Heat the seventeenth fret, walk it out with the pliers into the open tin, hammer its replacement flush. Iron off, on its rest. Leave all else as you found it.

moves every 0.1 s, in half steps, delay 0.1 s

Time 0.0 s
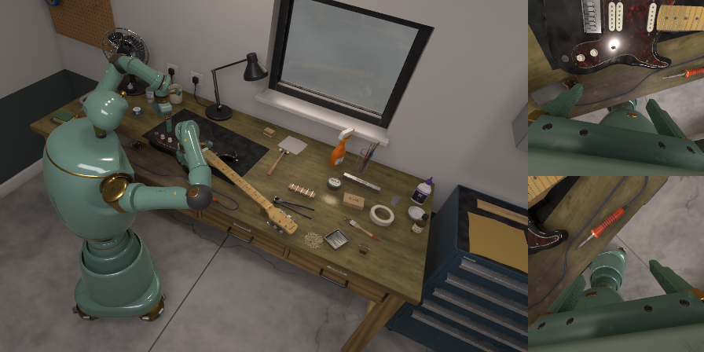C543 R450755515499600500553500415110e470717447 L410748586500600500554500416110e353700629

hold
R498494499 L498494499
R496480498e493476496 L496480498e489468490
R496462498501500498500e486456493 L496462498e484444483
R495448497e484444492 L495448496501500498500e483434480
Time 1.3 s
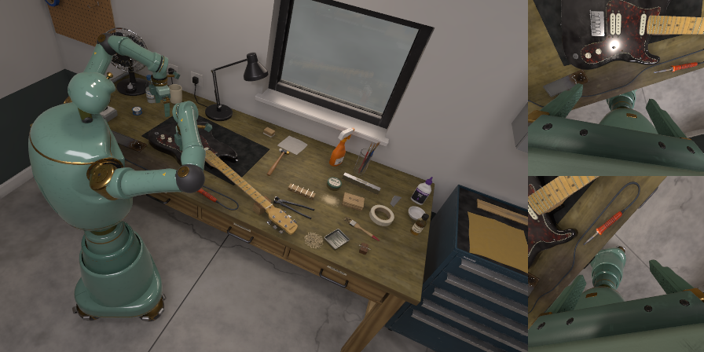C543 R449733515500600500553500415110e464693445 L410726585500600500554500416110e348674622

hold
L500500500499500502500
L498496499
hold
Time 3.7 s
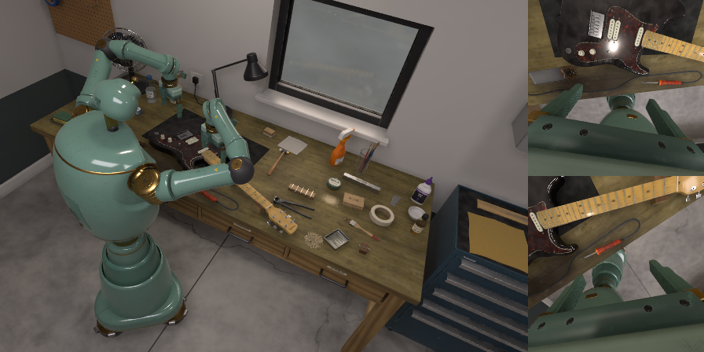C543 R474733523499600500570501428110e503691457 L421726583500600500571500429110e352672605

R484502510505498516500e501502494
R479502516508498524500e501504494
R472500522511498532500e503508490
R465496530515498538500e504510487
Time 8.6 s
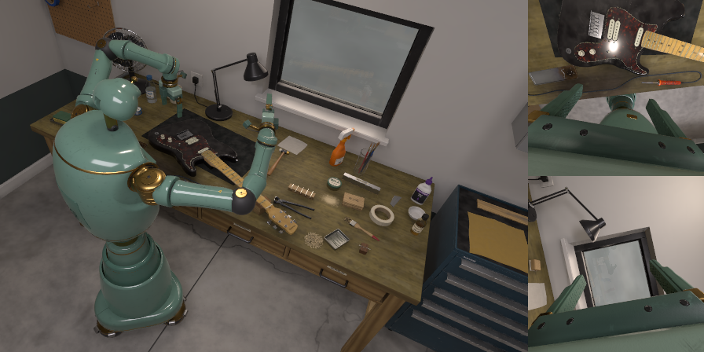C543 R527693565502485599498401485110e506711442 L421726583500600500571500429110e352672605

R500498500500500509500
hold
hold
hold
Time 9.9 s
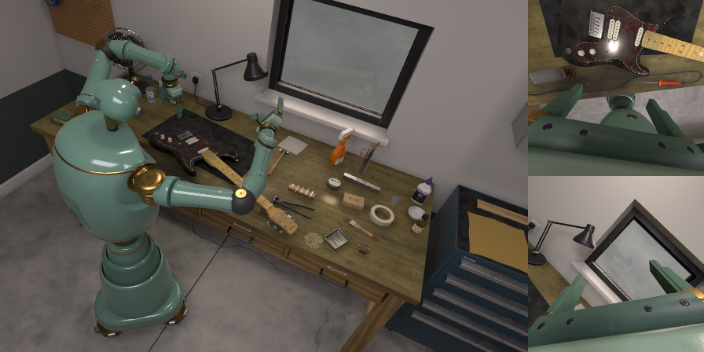C543 R532693565511485598561423482110e506711441 L421726583500600500571500429110e352672605

R524518496510502621500
R520520496510502616500e500494500
R515522496509502605500
R511520496508504588500
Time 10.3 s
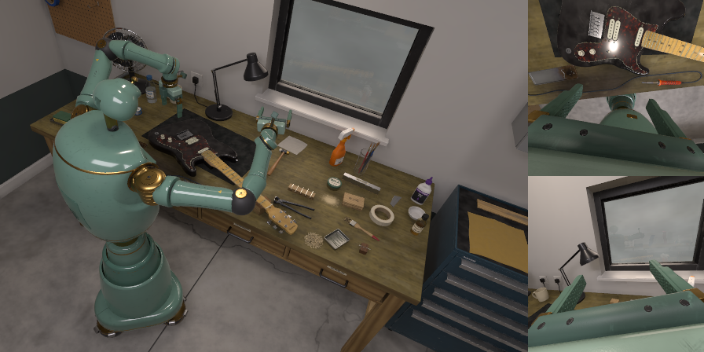C543 R537697564521492597598499479110e506711441 L421726583500600500571500429110e352672605

R508518497506504570500
R504512500503502548500e500494500
R500506500502500523500e499488502
R498500499501500507500
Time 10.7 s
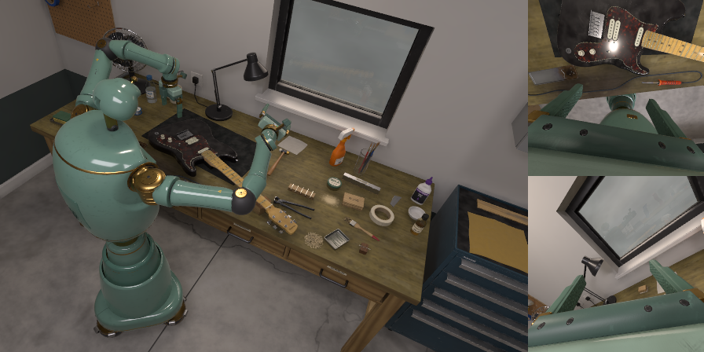C543 R540701564525500597584550479110e506710442 L421726583500600499571500429110e352672605

hold
hold
hold
R500500500499500502500
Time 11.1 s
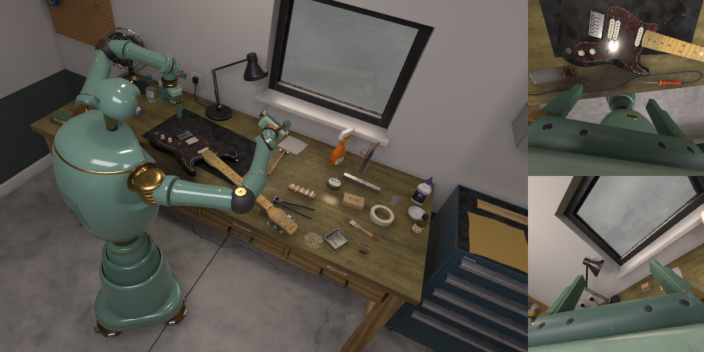C543 R539701564525500597582553479110e506709441 L421726583500600500571500429110e352672605

R498502499503500513500
R498504499506502534500
R498512499506502561500
R494520499510502585500
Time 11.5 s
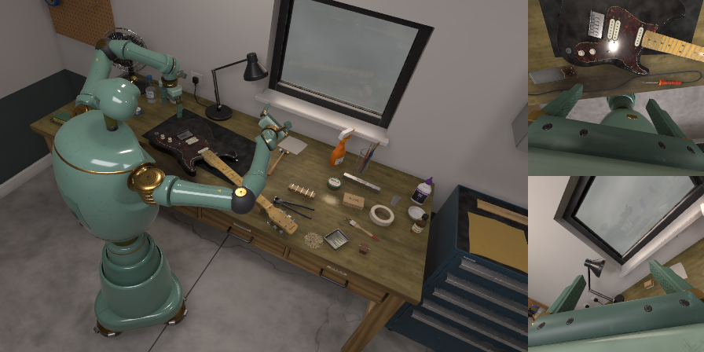C543 R539702564525501597575563480110e506710442 L421726583500600500571500429110e352672605

R487524498511504605500
R483528498509504618500e501498503
R476526499508504624500
R467524499508506624500
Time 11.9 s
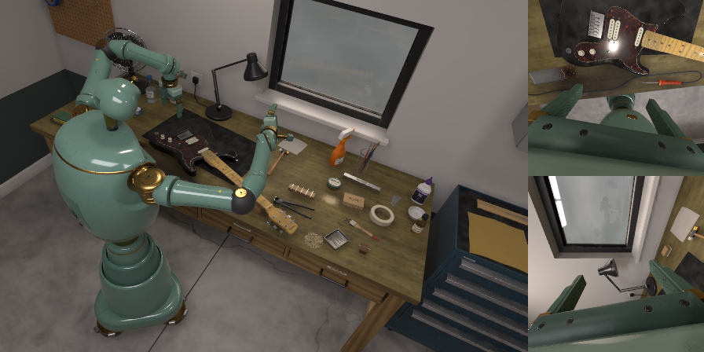C543 R538707564522511597511598486110e506710441 L421726583500600500571500429110e352672605

R462520501506504619500
R462512499503504608500
R467508499501502589500
R473504500500500564500
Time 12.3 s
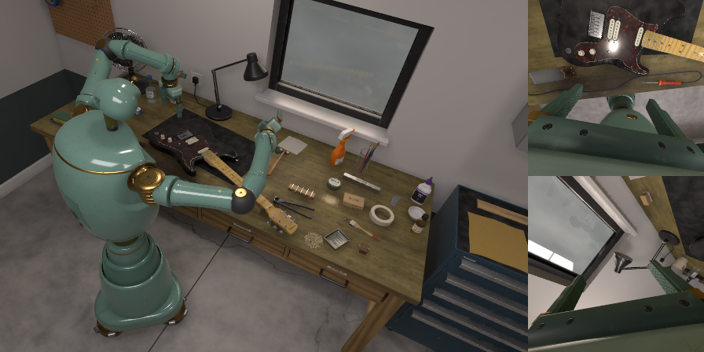C543 R531711564510520598431572492110e506710441 L421726583500600500571500429110e352672605

R482502500499500538500
R491498500501500516500
hold
R499498497500500500500
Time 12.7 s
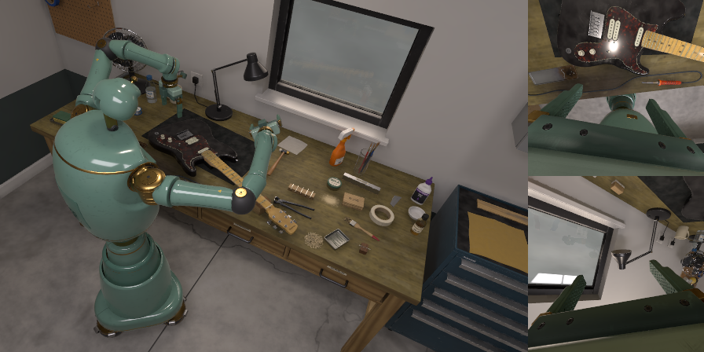C543 R527712565503521598411545493110e506710441 L421726583500600500571500429110e352672605

hold
R501502494498500499497 L495500502500500500492
R508532461484498501500 L464512524504498497500
R516564421470496503497 L428526552507494495485
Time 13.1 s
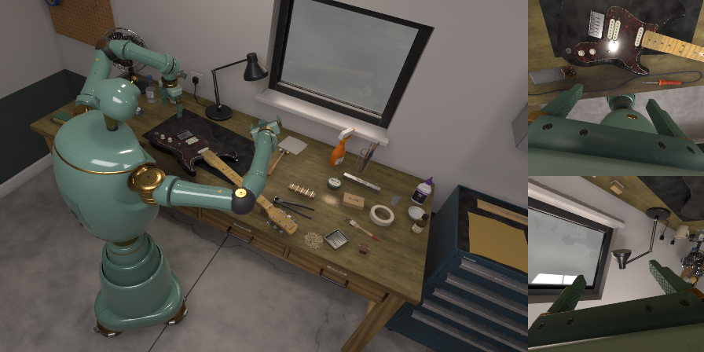C543 R527712564503521598411545493107e506710441 L421726583500600499571500429108e352672605

R519578398462496506500 L406532565510492494500
R520582392460496505500 L402532568510492494491
R521586390457494506500 L404532569512492495500
R522584393457494506495 L405532567512492495492
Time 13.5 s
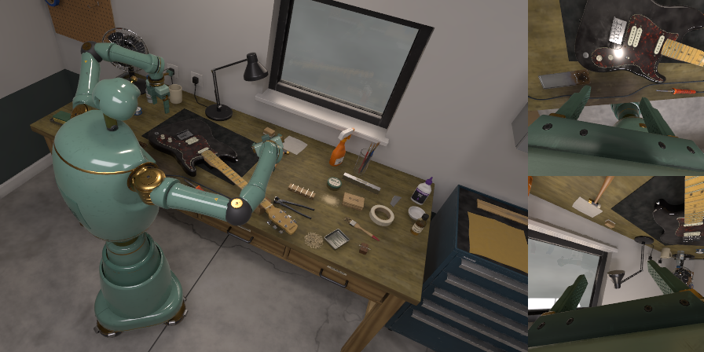C543 R531727545499545590410539480104e503712430 L403732596504600505574500433084e331681610

R522582391457496506500 L404532569512492495500
R522582388457496506497 L403532571512492495492
R521582390457494506500 L404532569511492496500
R523582389457494506497 L405532567511492496491
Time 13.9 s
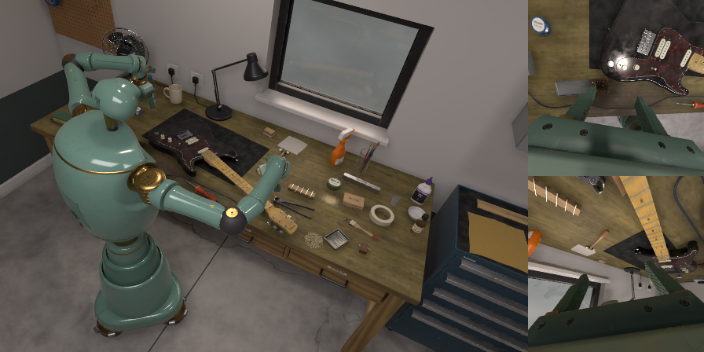C543 R535745522494569572409527467096e499714422 L383739611509599513578501437068e307699609

R523582389457496506500 L407532568511492496500
R522580388457496506497 L406530570512492495492
R522580386457496506500 L403530571512492495500
R522574393460496505500 L402532568511492496491e460588445
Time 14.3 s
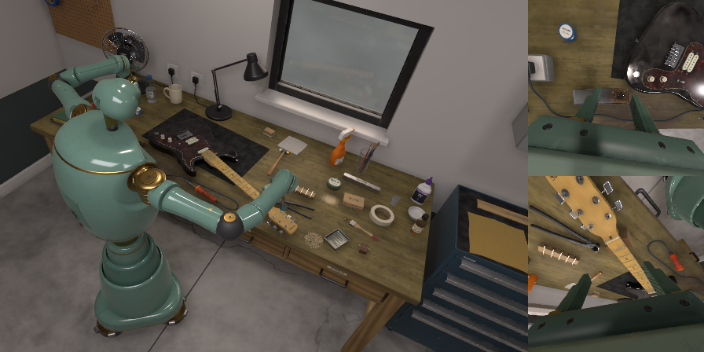C543 R540763499488587548410511458090e498716418 L363746625513597521581501442051e291721599

R514550427472496502500e500498500 L403532571511490496500e468576447
L403532571512490495492
R500500496496500500500 L400532571512492495500
L401532570511492496491
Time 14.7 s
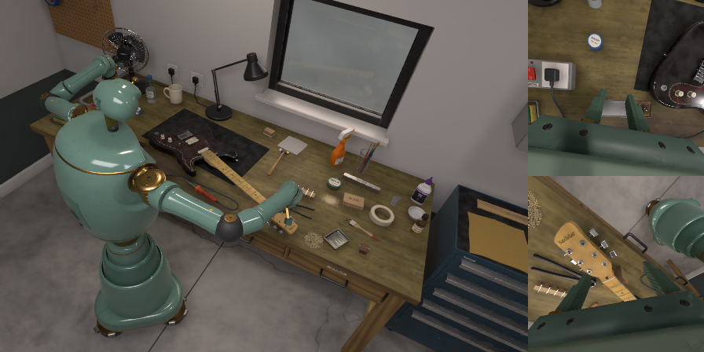C543 R543773484485594531411501455090e498716418 L343753640516595528585501447034e284737588

L404530569511492496500
L404530569512490495492e495530473
L402532568512490495500e493514479
L399532569512492495492e497510487
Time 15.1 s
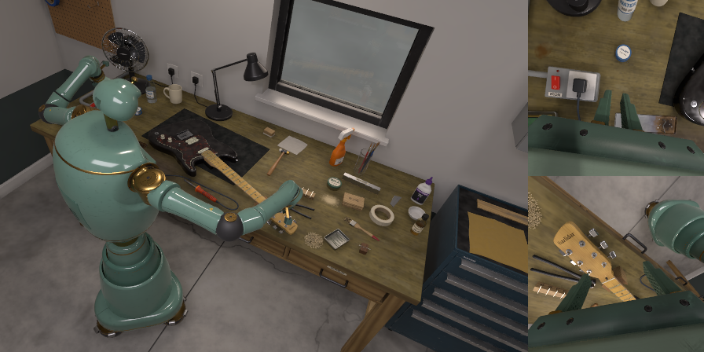C543 R543773484485594530411500455090e498716418 L323760655519592536587501451017e282746581

L401530570512492495500e500504496
L403530571512492495492e503498504
L403530571513490495500e499486511
L407528566513490495500e505488518
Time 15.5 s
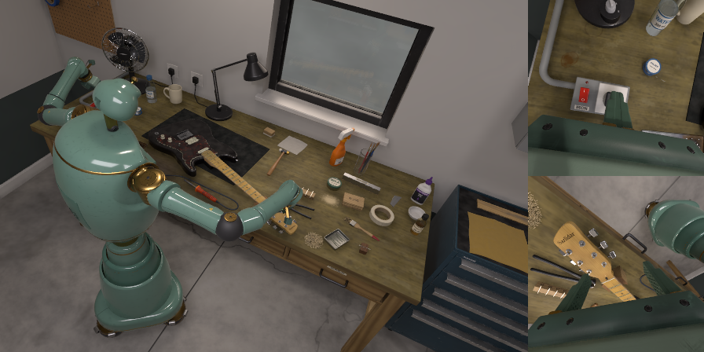C543 R542773484485594530411500455090e498716418 L303767670521588543590500456000e282747580

L437516543
L473504518
R501500498 L494498504
hold
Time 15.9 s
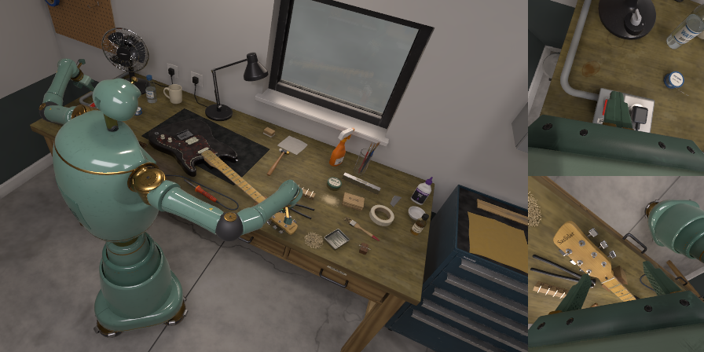C543 R542773484485594530411500455090e498716418 L290772679521585548592499460000e283745583

hold
hold
L495542493
L491580487e493522470
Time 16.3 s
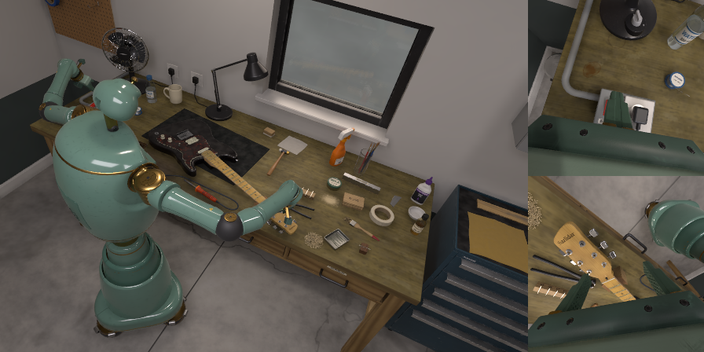C543 R542773484485594530411500455090e498716418 L289771679521585548592500460000e283745583

L490584488
L494558495
L499530497
hold
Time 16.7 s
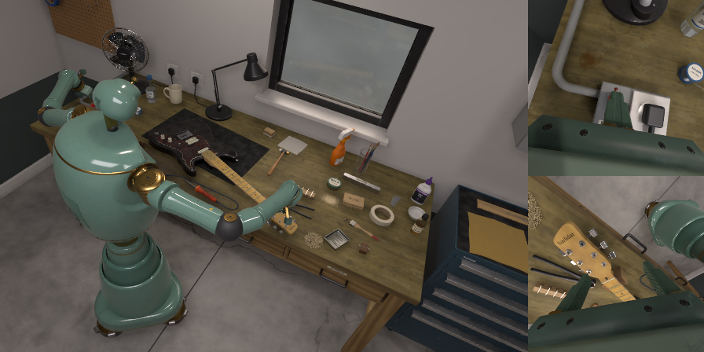C543 R542773484485594530411500455090e498716418 L288787677521585548592500460000e282749579

hold
hold
L500500500
L500504500
L500508500
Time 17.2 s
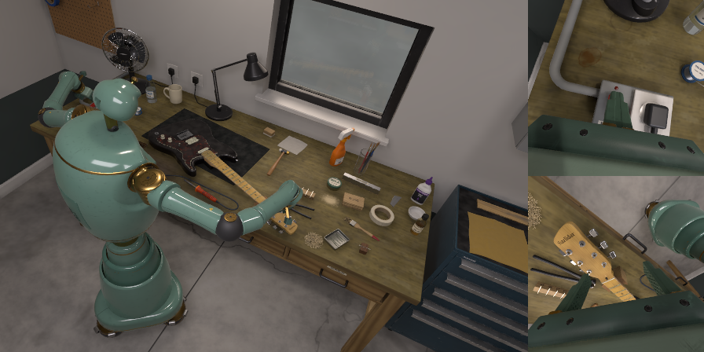C543 R543773484485594530411500455090e498716418 L288788677521585548592500460000e282749579

L498510499
L500510500
L500512500
L500512500
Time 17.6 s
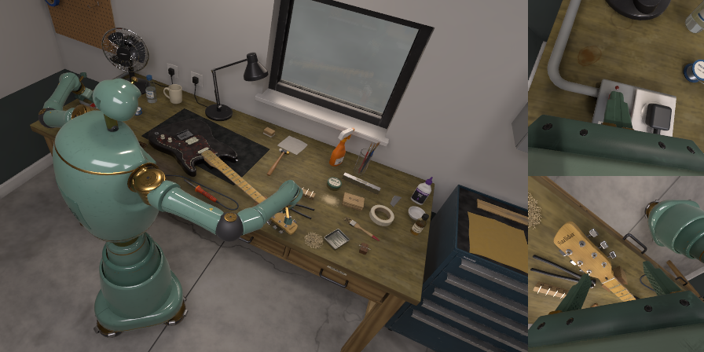C543 R542773484485594530411500455090e498716418 L288790677521585548592500460000e282750579

L500510500
L500510500
L498514499
L499514497
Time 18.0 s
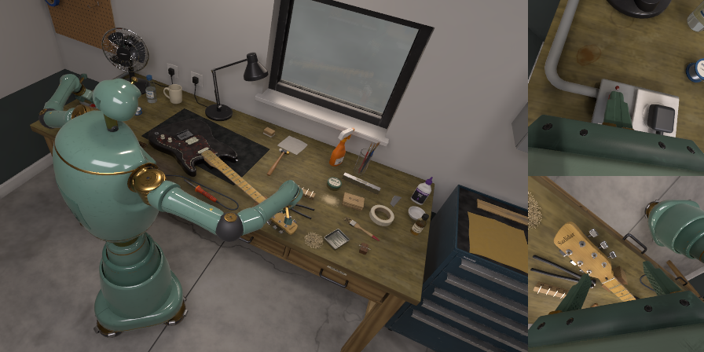C543 R543773484485594530411500455090e498716418 L288792677521585549592501460000e283750579

L498500499500500500500
L499500497
hold
hold
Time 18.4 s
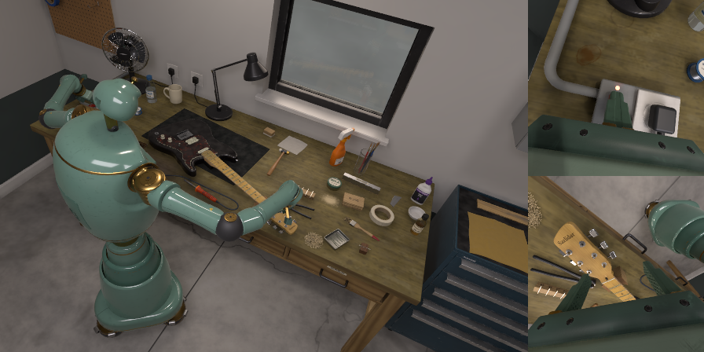C543 R543773484485594530411500455090e498716418 L288792677521584549592501460000e283751578

hold
hold
L499466497498500499500
L499438497
L501448498
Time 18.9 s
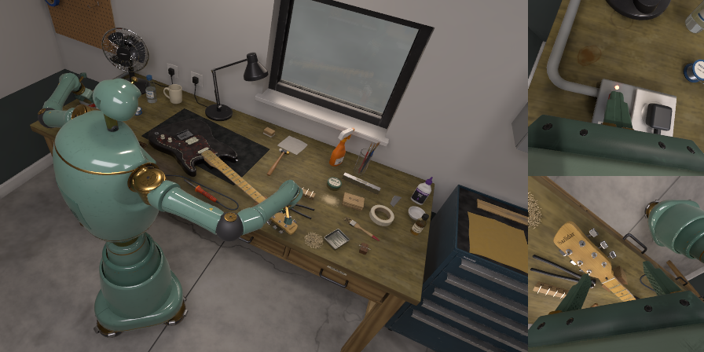C543 R542773484485594530411500455090e498716418 L288788677521585549592500460000e282750578

hold
hold
hold
L545496473497496501510e494512479
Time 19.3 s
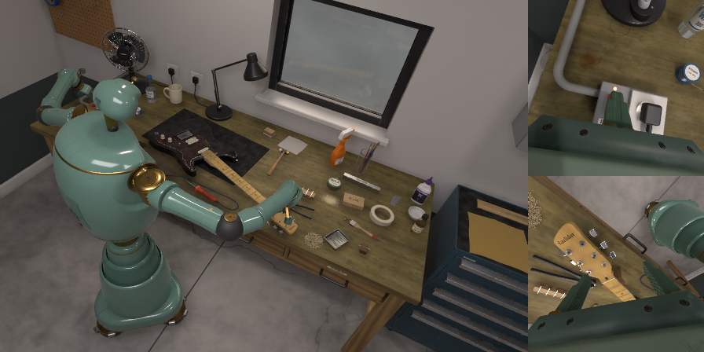C543 R543773484485594530411500455090e498716418 L288784677521585549592500460000e281747579

L590494444493492501508e487514463
L605494431491490500500e483502463
L608496430489490499504e486494475
L608498430488490501500e489490486
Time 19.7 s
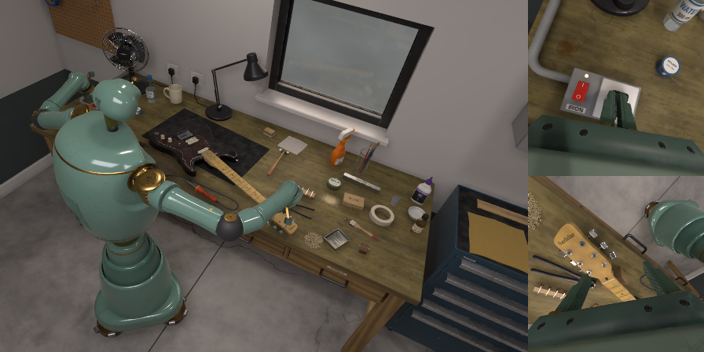C543 R543774484485594530411500455090e498716418 L305782666517587546594499466006e279748572

L609498431489490499507e493482501
L610496429489490499500e496474513
L609496429489490499503e500468527
L609494429489490499500e507462541
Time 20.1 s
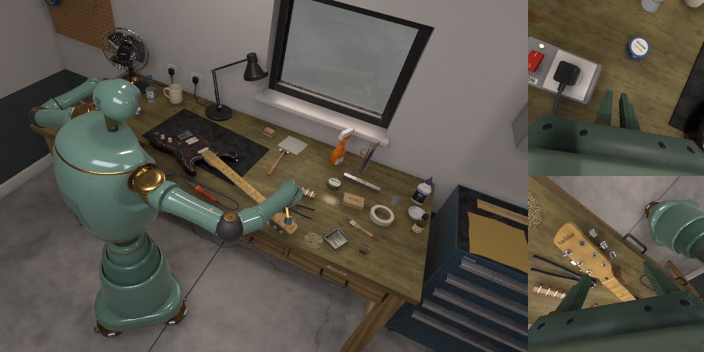C543 R543773484485594530411500455090e498716418 L329782651513590541596498474016e277745572

L608496430487490498503e515456556
L609496431487490500500e523448571
L608494430488490501503e536430585
L608494430489490499500e554420594
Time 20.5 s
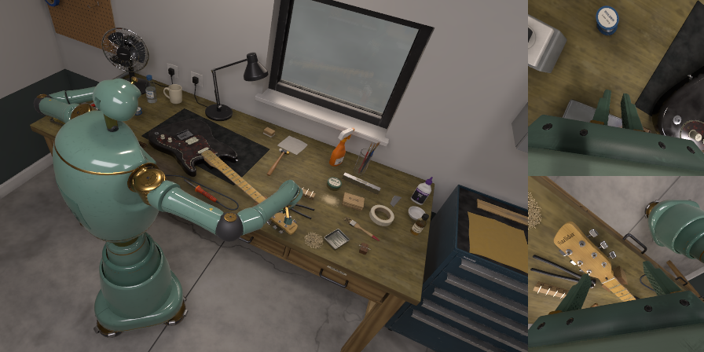C543 R543773484485594530411500455090e498716418 L351781636510593535598496482022e280736583

L610496429489492499503e576422600
L610496429489492499500
L610494429489490499503
L609494429488490501500
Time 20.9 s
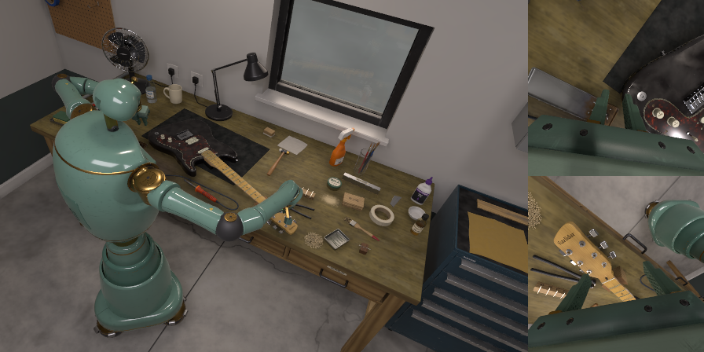C543 R543773484485594530411500455090e498716418 L374780622507595530599496489028e295720603

L609494429488490501503
L611494428489490499500
L610494429489490499503
L608494430489490499500
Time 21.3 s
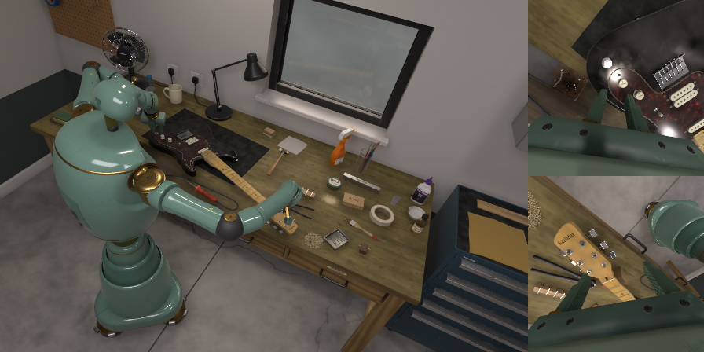C543 R543773484485594530411500455090e498716418 L397779607504597523600497497034e325707617

L608494430489490499504
L609494429487490498500
L611492428487490498500
L611492428489490499500
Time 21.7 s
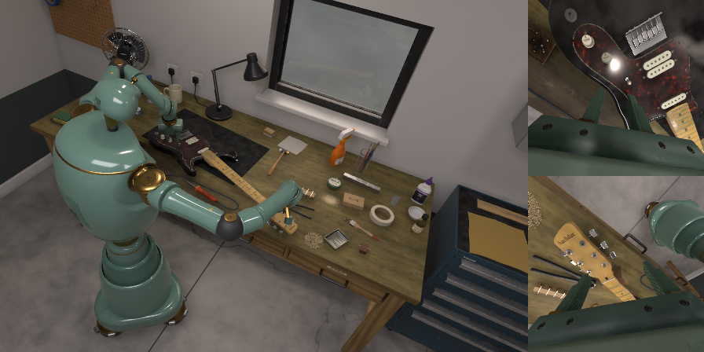C543 R543773484485594530411500455090e498716418 L420778592502599516600497506038e356700618

L610494429489490499506
L611492428490490497500
L610492429490490497503
L610492429489490499500
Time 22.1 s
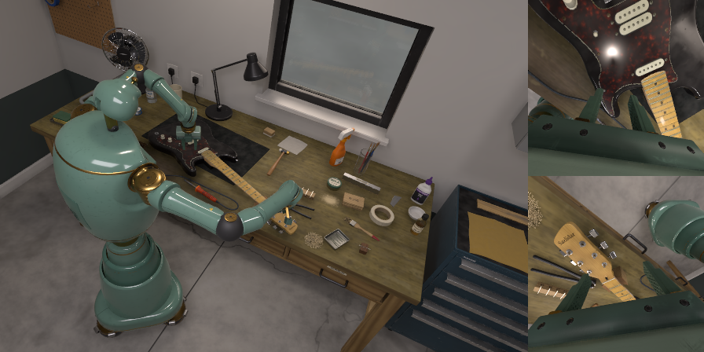C543 R543773484485594530411500455090e498716418 L443776577500600509599498513047e381699609

L610494429489490499503
L611494428490490497500
L603494435490490497500
L566494457
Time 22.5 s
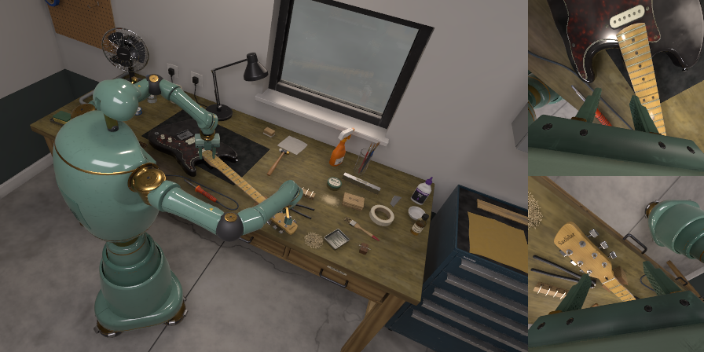C543 R543773484485594530411500455090e498716418 L466775562499600502598500521050e401701594

L524496483
hold
hold
hold
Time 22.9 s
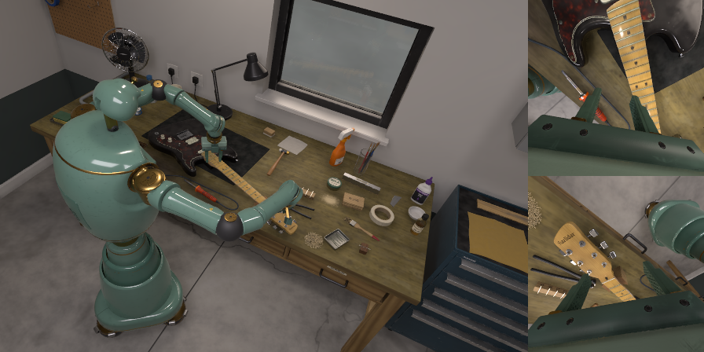C543 R542773484485594530411500455090e498716418 L471775559500600500597500523050e407704587

B499498502
B498495506
B496491511
B494487515
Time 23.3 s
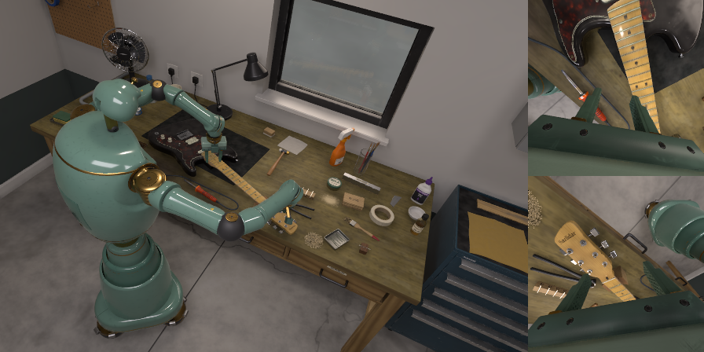C543 R543773485485594530411500454090e499716418 L471775558500600500597500524050e407704587

B492483519
B491480523
B490476528
B489473531
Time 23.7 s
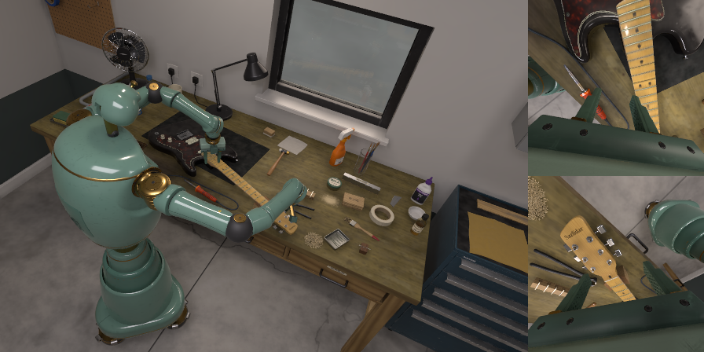C543 R546773487483594529414500449090e505716418 L470775556500600500596500530050e404704581

B488470534
B486467537
B485465539
B485463542
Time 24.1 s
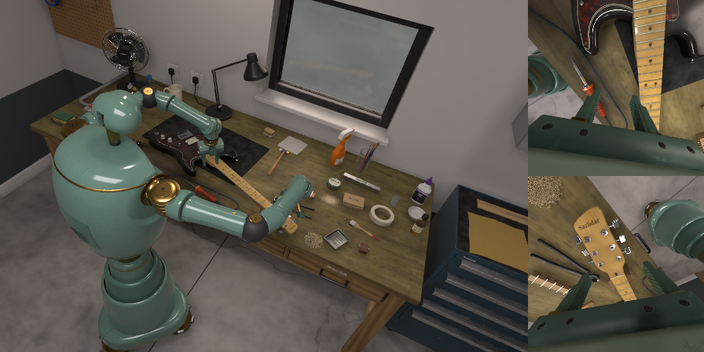C543 R551773492480594527420500440090e517716419 L468775552500600500592500539050e400704571

B484461544
B483460545
B483459547
B483458548
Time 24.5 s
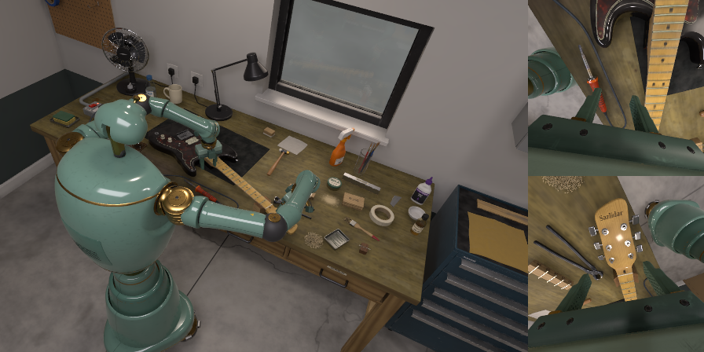C543 R557773498476594524429500430090e532716421 L466775547500600500586500551050e396704557

B483458547
B483458547
B483459547
B484460546
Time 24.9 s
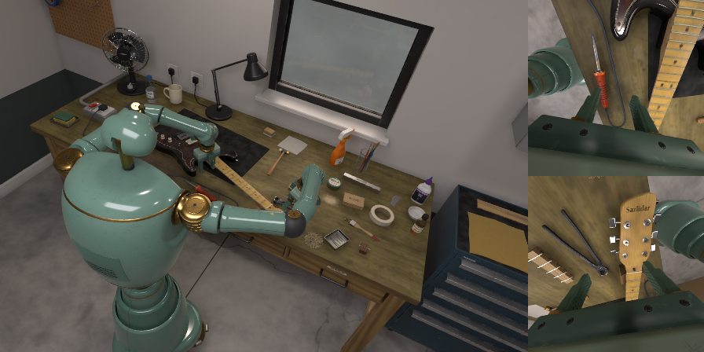C543 R562773505473594520439500420090e548716426 L465775541500600500578500563050e394704541

B484460545
B484462543
B485464541
B486467537
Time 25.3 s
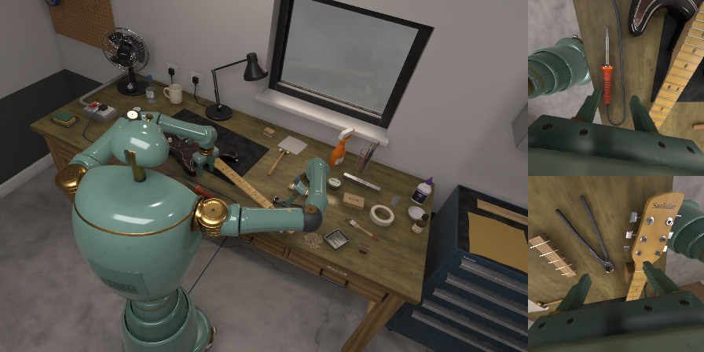C543 R565774513471594517450500413090e563716433 L465775536500600500569500573050e395704526

B487470535
L500500500 B489472532
B490475528
B491479524
